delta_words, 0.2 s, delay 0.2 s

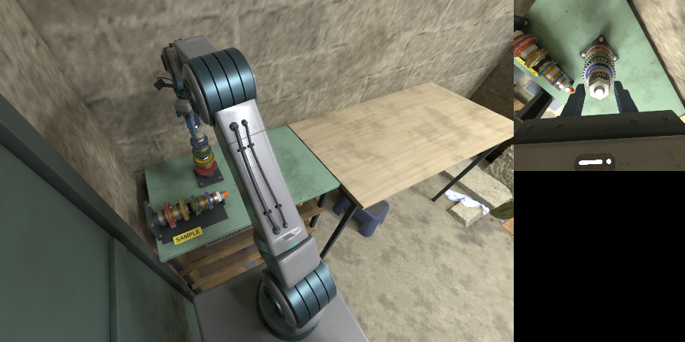R -218 470 619, 0 100 0, 15 0 99, 45. Camera 746, 0 75 66, 100 0 0

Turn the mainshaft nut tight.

R right 0 ccw 35
